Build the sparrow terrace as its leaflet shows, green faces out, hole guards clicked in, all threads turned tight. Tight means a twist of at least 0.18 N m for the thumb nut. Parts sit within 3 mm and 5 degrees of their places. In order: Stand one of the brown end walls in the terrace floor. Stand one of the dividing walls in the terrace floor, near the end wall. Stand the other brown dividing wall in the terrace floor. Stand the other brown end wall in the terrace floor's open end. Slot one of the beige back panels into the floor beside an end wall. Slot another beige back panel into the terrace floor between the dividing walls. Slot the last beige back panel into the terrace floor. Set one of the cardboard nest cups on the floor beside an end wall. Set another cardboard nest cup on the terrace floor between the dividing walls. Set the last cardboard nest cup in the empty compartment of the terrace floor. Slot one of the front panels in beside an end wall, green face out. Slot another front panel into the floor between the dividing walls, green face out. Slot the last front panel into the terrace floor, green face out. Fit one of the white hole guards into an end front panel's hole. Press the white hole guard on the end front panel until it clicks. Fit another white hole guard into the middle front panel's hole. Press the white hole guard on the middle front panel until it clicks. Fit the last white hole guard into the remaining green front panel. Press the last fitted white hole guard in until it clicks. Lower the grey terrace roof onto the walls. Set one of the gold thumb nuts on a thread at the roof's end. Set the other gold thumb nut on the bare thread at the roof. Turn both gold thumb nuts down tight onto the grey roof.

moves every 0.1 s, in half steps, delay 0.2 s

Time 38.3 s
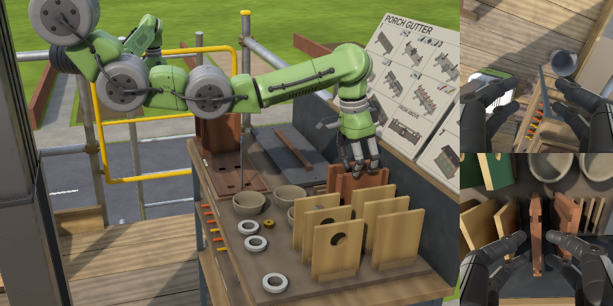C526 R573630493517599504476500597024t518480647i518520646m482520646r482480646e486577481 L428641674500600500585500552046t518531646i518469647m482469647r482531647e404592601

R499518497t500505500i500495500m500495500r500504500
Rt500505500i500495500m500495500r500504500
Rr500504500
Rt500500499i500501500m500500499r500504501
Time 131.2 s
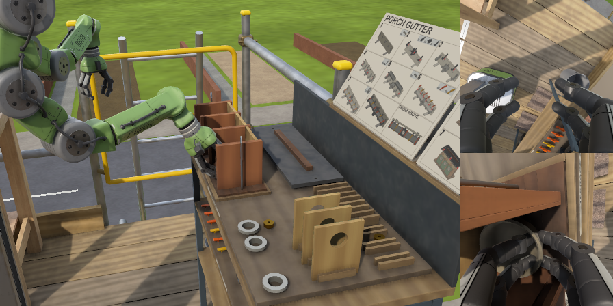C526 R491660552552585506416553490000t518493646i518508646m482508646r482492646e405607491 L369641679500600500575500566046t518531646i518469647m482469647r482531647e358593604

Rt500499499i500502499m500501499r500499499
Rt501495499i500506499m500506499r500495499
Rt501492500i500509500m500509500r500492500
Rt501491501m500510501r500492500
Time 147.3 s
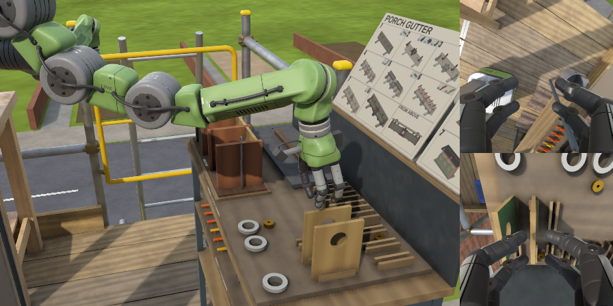C526 R546629458516599505474499596022t518481646i518519647m482519646r482481647e460577469 L369640679500600500575500566046t518531646i518469647m482469647r482531647e358593604

R499502497500500500500
hold
hold
hold
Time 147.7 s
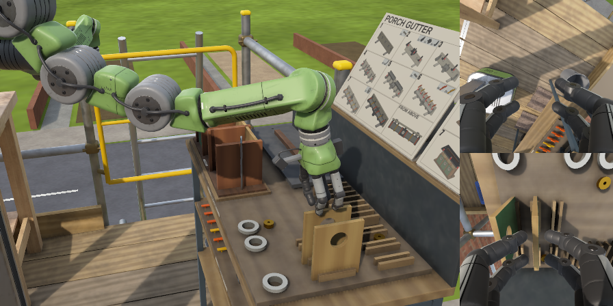C526 R546632458517598505476500597022t518481646i518519647m482519646r482481647e460579469 L369641679500600500575500566046t518531646i518469647m482469647r482531647e358593604

hold
R500516500
R501530498t500502500i500497500m500498500r500503500
R499536497t500505500i500495500m500496500r500505500
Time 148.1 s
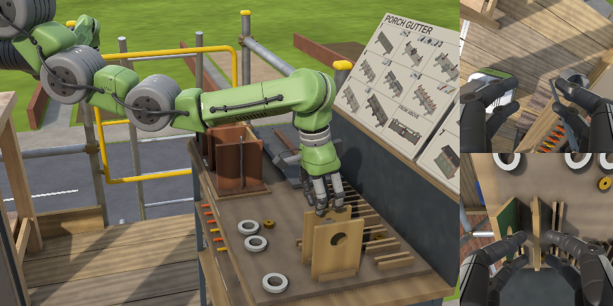C526 R546633458517598505476500597022t518481646i518519647m482519646r482481647e460579469 L369641679500600500575500566046t518531646i518469647m482469647r482531647e358593604

R499530497r500505500
R499520497t500505500i500495500m500496500r500505500
Rt500505500i500495500m500496500r500505500
Rt500505500i500495500m500496500r500505500
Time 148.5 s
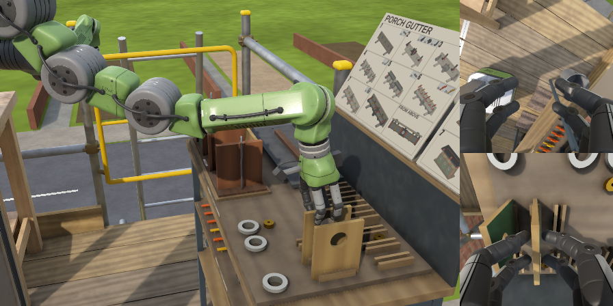C526 R546639458517598505476500597012t518486646i518514647m482515646r482486647e460581469 L369641679500600500575500566046t518531646i518469647m482469647r482531647e358593604

Rt500505500i500495500m500496500r500505500
Rt500499500i500500499m500496500r500506500
R499500497t500507496i500489495m500491496r500510495
Rt500522488i500468481m500470483r500531481
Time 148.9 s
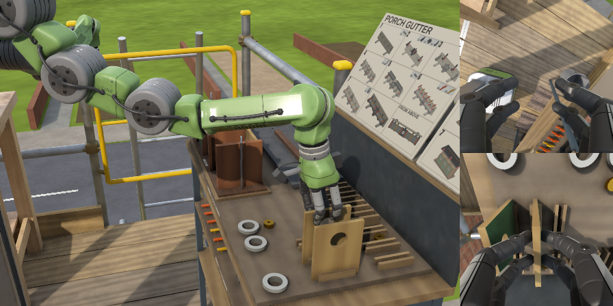C526 R546639458517598505476500597007t518489647i518512647m482512647r482490648e460581469 L369641679500600500575500566046t518531646i518469647m482469647r482531647e358593604

Rt500535476i500453463m500455464r500545462
Rt500537473i500450456m500452458r500548456
R499494497
R499470497i500451457r500547458
R499442497498500499500t500535474
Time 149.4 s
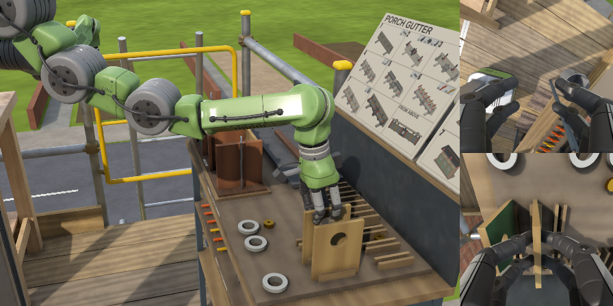C526 R546639458517598505476500597002t518492645i518510646m482510645r482492645e460581469 L369641679500600500575500566046t518531646i518469647m482469647r482531647e358593604

R496426505496492498500
R490424520496480498500
R479432552494468498500
R466446581493460497500
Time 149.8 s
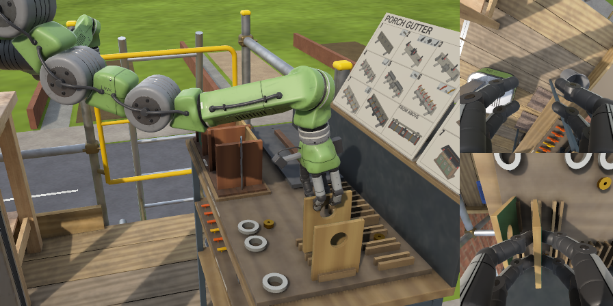C526 R546629458518598504474501597001t518492645i518510646m482510645r482492645e460579469 L369641679500600500575500566046t518531646i518469647m482469647r482531647e358593604

R458456602493456497500
R452460610493454495500
R451462612493456495500
R450464611495456496500
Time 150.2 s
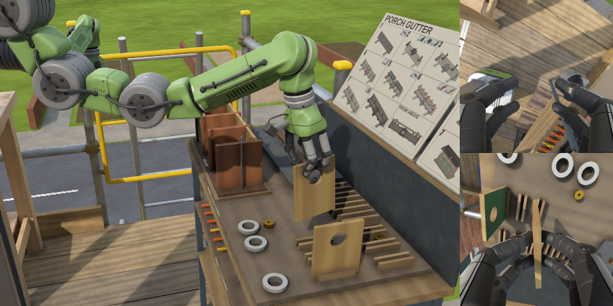C526 R539616474520598504449507586001t518492645i518510646m482510645r482493645e454580477 L369641679500600500575500566046t518531646i518469647m482469647r482531647e358593604

R448464610496456494500
R447466608496458494500
R445466607496458494500
R444466609497458492500
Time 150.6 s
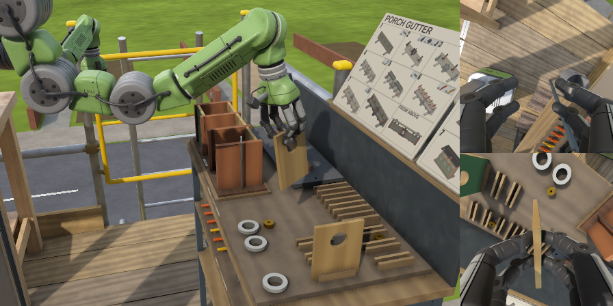C526 R529608498523597506426514565001t518492645i518510646m482510645r482493645e446582486 L369641679500600500575500566046t518531646i518469647m482469647r482531647e358593604

R442466608498458490500
R440468607499458491500
R435472605499458491500
R430478601499460491500
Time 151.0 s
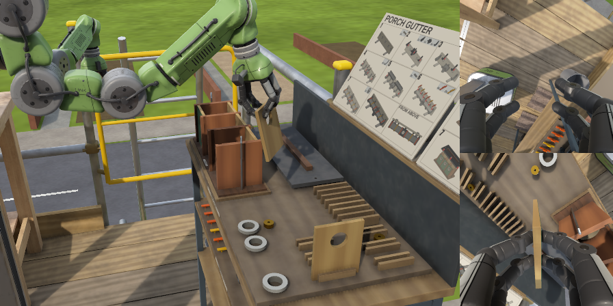C526 R517601521527596510411521540001t518492645i518510646m482510645r482493645e438581495 L369641679500600500575500566046t518531646i518469647m482469647r482531647e358593604

R423488596501462492500
R417496591501464492500e456510518
R411504584500466494500e453512515
R406508580502468496500e453514513
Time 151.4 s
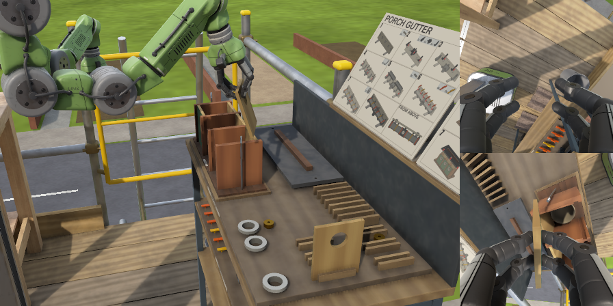C526 R502596544530594517405528512001t518492645i518510646m482510645r482493645e430582501 L369641679500600500575500566046t518531646i518469647m482469647r482531647e358593604

R406512576502470496500e455516509
R413514570502472494500
R428512553502476496500
R449510535501484498500
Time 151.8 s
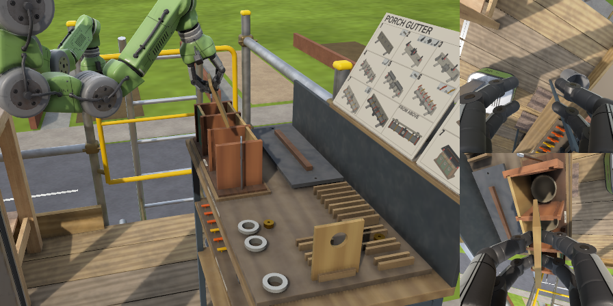C526 R480598564529592525406533487001t518492645i518510646m482510645r482493645e417586504 L369641679500600500575500566046t518531646i518469647m482469647r482531647e358593604

R475506518502492501500
hold
hold
R500498496
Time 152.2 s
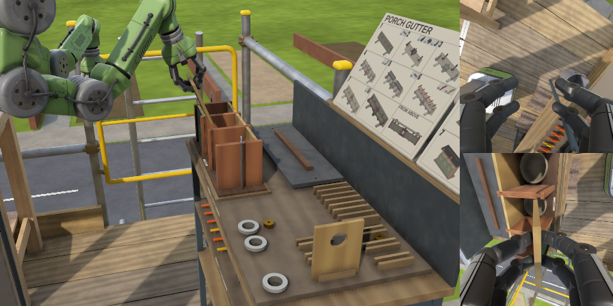C526 R471600571528592528409535478001t518492645i518510646m482510645r482493645e415588504 L369641679500600500575500566046t518531646i518469647m482469647r482531647e358593604

hold
R501504498499500502500
R503510499497502503500
R503510499
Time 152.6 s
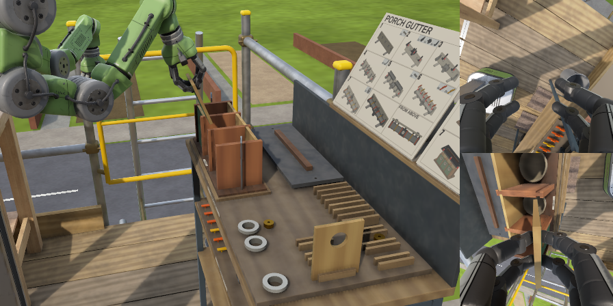C526 R471600571527592529409534478001t518492645i518510646m482510645r482493645e415588504 L369641679500600500575500566046t518531646i518469647m482469647r482531647e358593604

R501510498500500500500
R501508498
R500508496
R500504496
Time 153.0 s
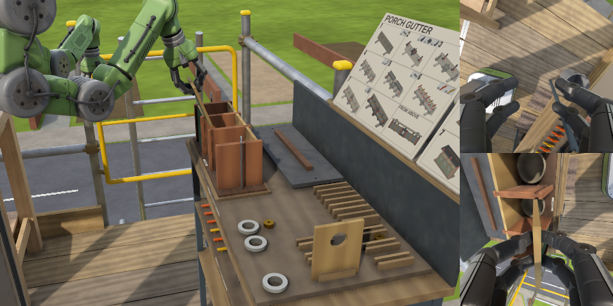C526 R472603572526593527408533478001t518492645i518510646m482510645r482493645e415588505 L369641679500600500575500566046t518531646i518469647m482469647r482531647e358593604

R499502493
R500500494498500499500
R500500496
R499500502496502498500
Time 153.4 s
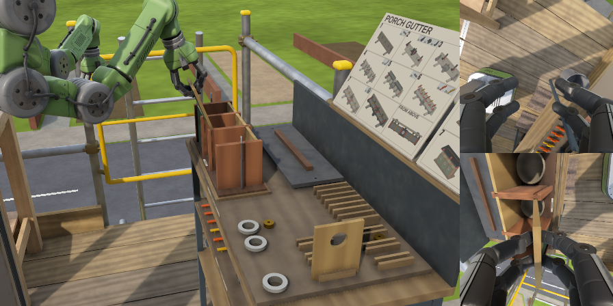C526 R472604571526593527408533478001t518492645i518510646m482510645r482493645e415589504 L369641679500600500575500566046t518531646i518469647m482469647r482531647e358593604

R498502506494504498500
R496502505
R496500500498500499500
R496500498499500502500
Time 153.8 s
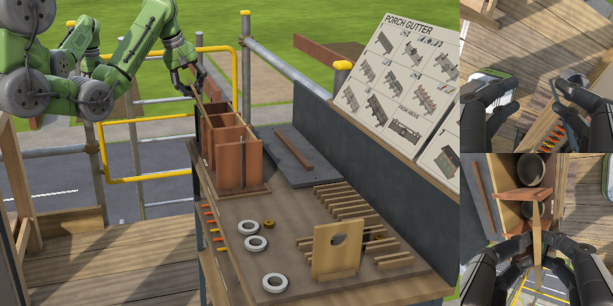C526 R471604572528593524408533478001t518492645i518510646m482510645r482493645e415588505 L369641679500600500575500566046t518531646i518469647m482469647r482531647e358593604

R499500497500500506500
R505498498498500510500
R513498499496500516500
R523498503495500522500
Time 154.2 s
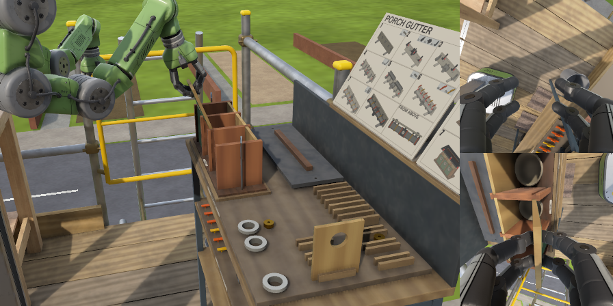C526 R471604572525594523407530478001t518492645i518510646m482510645r482493645e415587506 L369641679500600500575500566046t518531646i518469647m482469647r482531647e358593604

R530498506496500526500
R534502506495500528500
R535504504494500526500
R529504503495500522500e541458521
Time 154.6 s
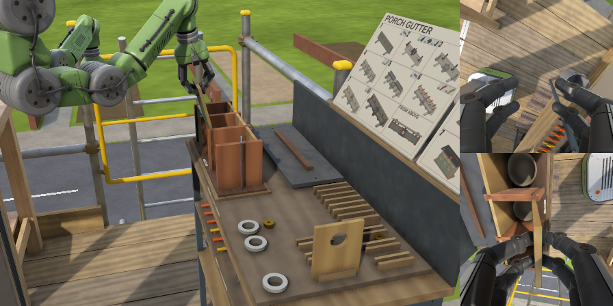C526 R476604573510598519404514477001t518493645i518510646m482510645r482493645e423581511 L369641679500600500575500566046t518531646i518469647m482469647r482531647e358593604

R523502503498500516500e532462516
R513500499499500508500
hold
hold
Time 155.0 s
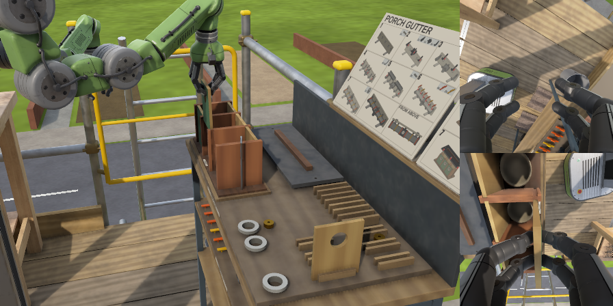C526 R481605575495599515403498476001t518493645i518510646m482510645r482493645e432572515 L369641679500600500575500566046t518531646i518469647m482469647r482531647e358592604

hold
hold
hold
R499524497
R499548497
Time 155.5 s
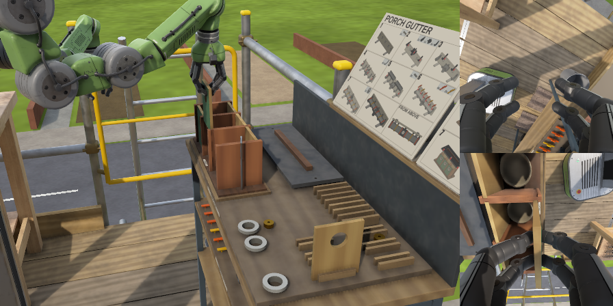C526 R482605575495599515403498476001t518493645i518510646m482510645r482493645e433571515 L369641679500600500575500566046t518531646i518469647m482469647r482531647e358592604

R499562497
R500564496
R500566496
R499566497
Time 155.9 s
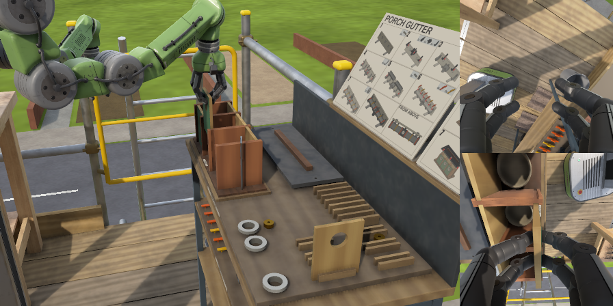C526 R482615575495599515403498476001t518493645i518510646m482510645r482493645e432579514 L369641679500600500575500566046t518531646i518469647m482469647r482531647e358592604

R499560497
R499554497
R500540496
R499528497
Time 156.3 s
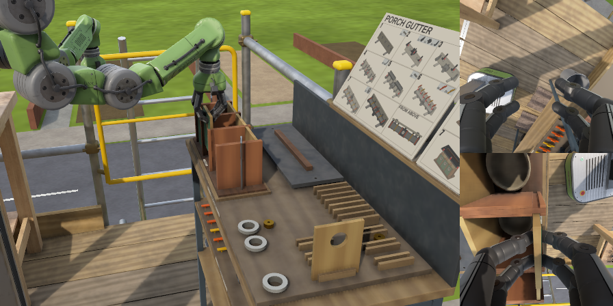C526 R482628575495599515403498476001t518493645i518510646m482510645r482493645e431584514 L369641679500600500575500566046t518531646i518469647m482469647r482531647e358592604

R499520497
R499514497
R500508496t500534475i500450456m500452458r500547459
hold
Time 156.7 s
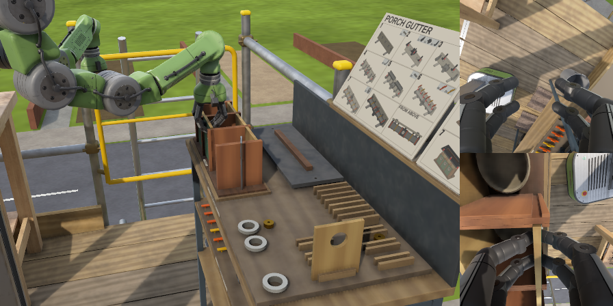C526 R482635575495599515403498476001t518493645i518510646m482510645r482493645e430588513 L369641679500600500575500566046t518531646i518469647m482469647r482531647e358592604

hold
Rt500519489i500470482m500471483r500528483
R499500497t500501500i500499500m500499500r500501500
R499498497t500499500i500501500m500501500r500499500
R499492497t500499500i500501500m500501500r500499500
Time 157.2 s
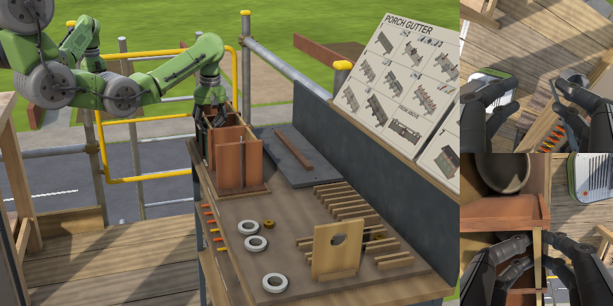C526 R482636575495599515403499476002t518492645i518510646m482510645r482492646e430588513 L369641679500600500575500566046t518531646i518469647m482469647r482531647e358592604

R502468496500504500500t500499499i500501499m500501499r500499499
R504440491502508501500t500498499i500501499m500501499r500499499
R521436465502518501500t500493500i500506500m500506500r500492500
R539448436501530503500t500493501i500507500m500507501
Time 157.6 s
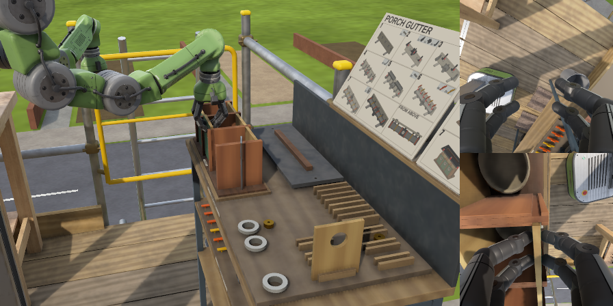C526 R482631574495599516402499478008t518489646i518513646m482514646r482490646e430587513 L369641679500600500575500566046t518531646i518469647m482469647r482531647e358592604

R555462410501536503500t500494501i500506501m500505501r500493501
R564470397499538502500i500502501
R565478391499536502500
R566482389499536502500
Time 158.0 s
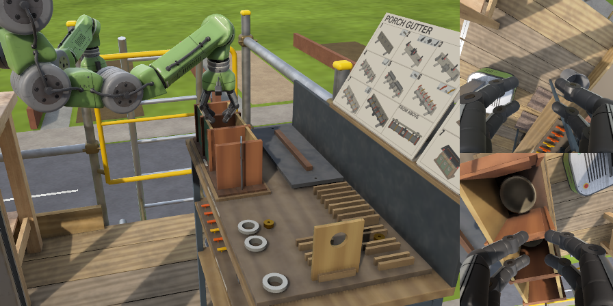C526 R491621560498598518400498500021t518482646i518519646m482519646r482482646e432584508 L369641679500600500575500566046t518531646i518469647m482469647r482531647e358592604

R565490386499536502500
R563494385497534501500
R561500385498534499500
R559502384498534499500
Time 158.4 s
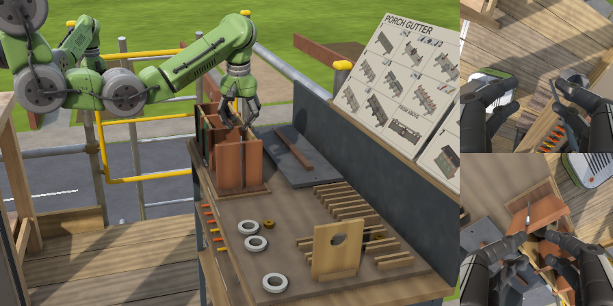C526 R507618534501598518405496530022t518481646i518519647m482519646r482482646e439582497 L369641679500600500575500566046t518531646i518469647m482469647r482531647e358592604

R557506383498536499500
R557506383498536499500
R555508382498534499500
R554508381498534499500
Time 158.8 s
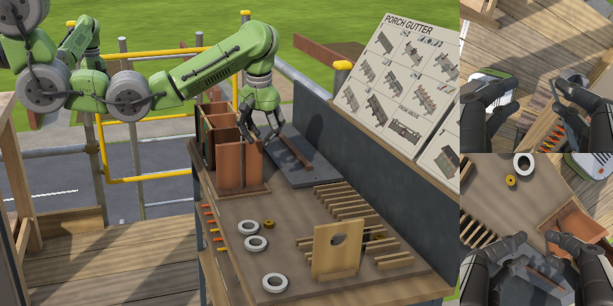C526 R518619512505599516414496551022t518481646i518519647m482519646r482482646e443582490 L369641679500600500575500566046t518531646i518469647m482469647r482531647e358592604

R554506381496536498500
R554506381496536498500
R552508381497536497500
R552508381497536497500
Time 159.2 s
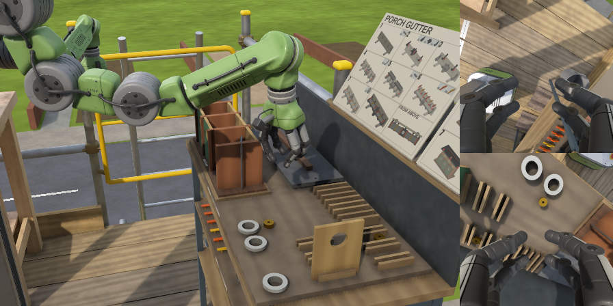C526 R530620487509599513430497571022t518481646i518519647m482519646r482482646e450581481 L369641679500600500575500566046t518531646i518469647m482469647r482531647e358592604

R550508380498536495500
R549510382498538495500
R544518388498540495500
R540526404498538495500
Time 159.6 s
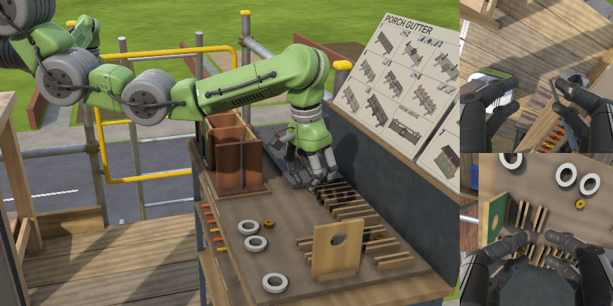C526 R542622462513599509451498587022t518481646i518519647m482519646r482482646e458576471 L369641679500600500575500566046t518531646i518469647m482469647r482531647e358592604

R526540437499530497500
R513546469499520497500
R504532491
R500512500500502500500
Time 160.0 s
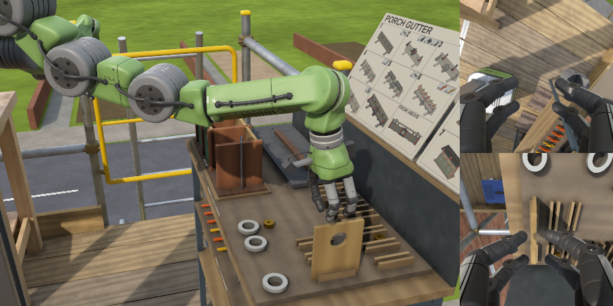C526 R549629445516599505474499597022t518481646i518519647m482519646r482482646e464571462 L369640679500600500575500566046t518531646i518469647m482469647r482531647e358592604

R500502500500500500500
hold
R501504498
R501516498
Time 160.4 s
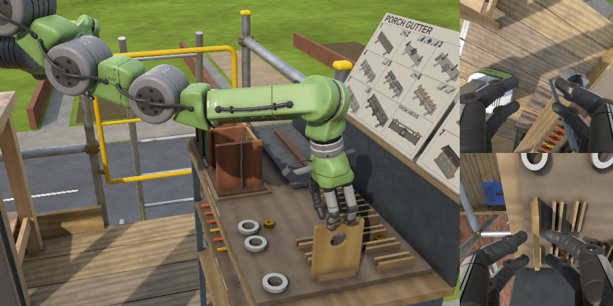C526 R549632444517598504476500597022t518481646i518519647m482519646r482482646e464572462 L369641679500600500575500566046t518531646i518469647m482469647r482531647e358592604

R501530498t500502500i500496499m500498500r500502500
R501534498t500504500i500494499m500496500r500504500
R501530498r500504500
R499520497t500504500i500495500m500496500r500504500
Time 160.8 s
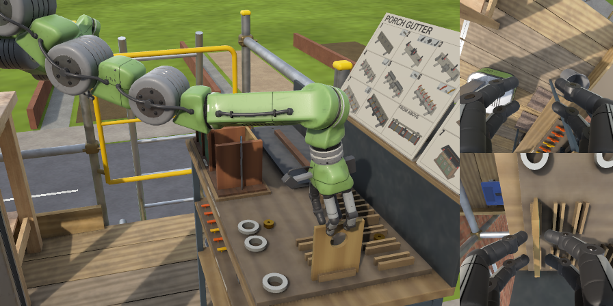C526 R549636444517598504476500597019t518482646i518517647m482518646r482482646e465573462 L369641679500600500575500566046t518531646i518469647m482469647r482531647e358592604

R499508497t500504500i500496500m500496500r500505500
Rt500504500i500496500m500496500
Rt500504500i500495500m500496500r500505500
Rt500504500i500500501m500496500r500505500
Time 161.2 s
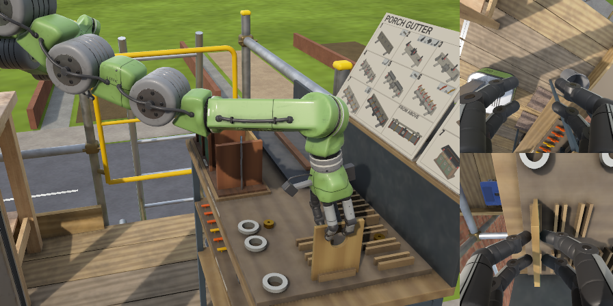C526 R549639444517598504476500597008t518487646i518512646m482514646r482487646e465573462 L369641679500600500575500566046t518531646i518469647m482469647r482531647e358592604

Rt500499500i500501500m500496500r500501500
Rt500507497i500487495m500490496r500511496
Rt500522488i500466479m500469481r500531481
Rt500535476i500453461m500455463r500546462
R499496497t500537472i500451455m500452457r500549455
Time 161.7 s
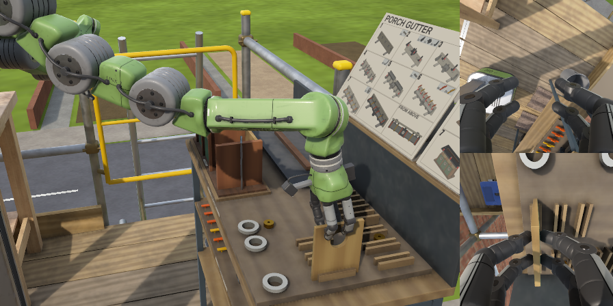C526 R549639444517598504476500597004t518489646i518510647m482510646r482490647e465573462 L369641679500600500575500566046t518531646i518469647m482469647r482531647e358592604

R499470497t500536473i500451456m500453459r500548457
R498442499
R496426505498492499500t500535474r500547458
R488422519494480498500
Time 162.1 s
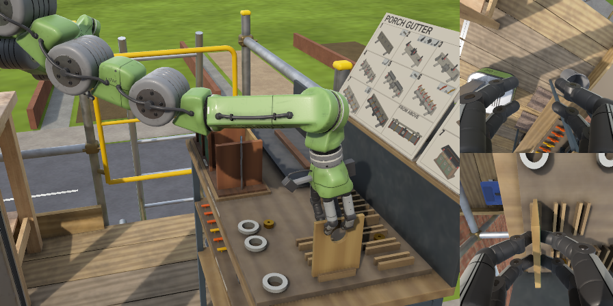C526 R549635444517598504476500597001t518492645i518509646m482509645r482492645e464573462 L369641679500600500575500566046t518531646i518469647m482469647r482531647e358592604

R473432549493468497500
R459442578493460497500e461520542
R447452597493456497500e451520549
R443456602493456495500
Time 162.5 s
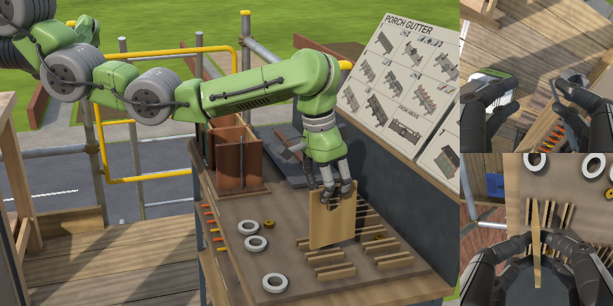C526 R545620452519598503460505592001t518492645i518509646m482509645r482492645e461574465 L369640679500600500575500566046t518531646i518469647m482469647r482531647e358592604

R441460605493458495500
R439460605493458495500
R437462604495458496500
R437462604496460494500
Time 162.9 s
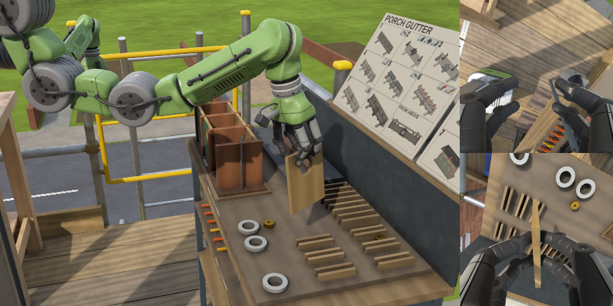C526 R534610474523597503435512575001t518492645i518509646m482509645r482492645e450579476 L369641679500600500575500566046t518531646i518469647m482469647r482531647e358593604

R436462603496460494500
R436462601496460494500
R434462601499460493500
R432462602499460493500
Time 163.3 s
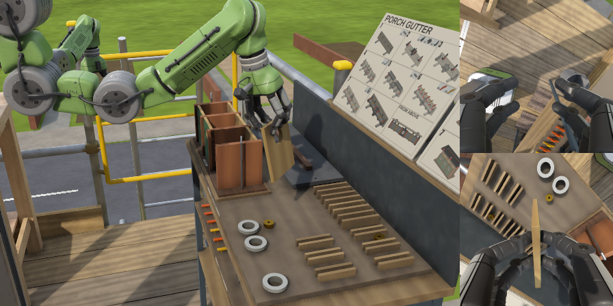C526 R518601499527596507415520549001t518492645i518509646m482509645r482492645e436580486 L369641679500600500575500566046t518531646i518469647m482469647r482531647e358593604

R428466600497458492500
R425470597497458492500
R420482594499456491500
R414498588501454492500
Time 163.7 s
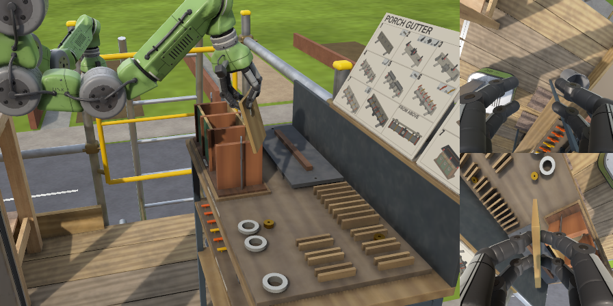C526 R504593521530594513406527522001t518492645i518509646m482509645r482492645e426580492 L369641679500600500575500566046t518531646i518469647m482469647r482531647e358593604

R411520578500452494500
R412534565502452494500
R428536548504460495500
R450528531503472497500
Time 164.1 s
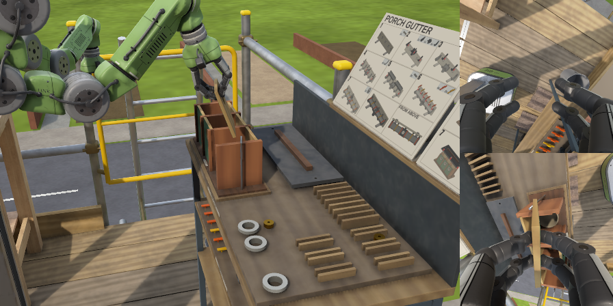C526 R487595537530593522406532494001t518492645i518509646m482509645r482492645e417583493 L369641679500600500575500566046t518531646i518469647m482469647r482531647e358593604

R474518515e482508492
R491508505502494501500
hold
hold
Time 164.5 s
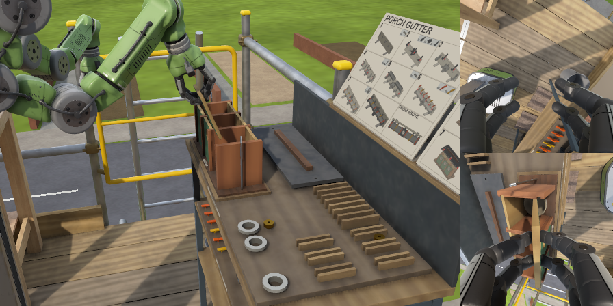C526 R478600543528592528409534478001t518492645i518509646m482509645r482492645e410588491 L369640679500600500575500566046t518531646i518469647m482469647r482531647e358593604

hold
R500498496
R499500497500502500500
R501506498499502502500
R500510500499502502500
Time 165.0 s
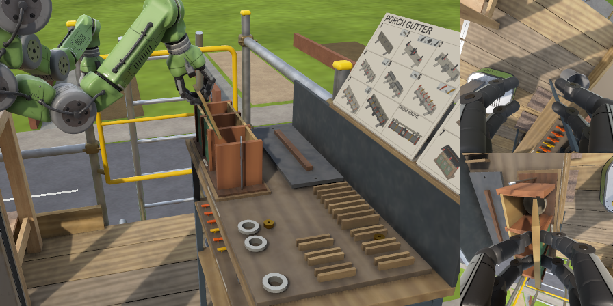C526 R478600543528592529409534478001t518492645i518509646m482509645r482492645e410588490 L369641679500600500575500566046t518531646i518469647m482469647r482531647e358592604

R501512498
R501510498
R499510497
R500508496
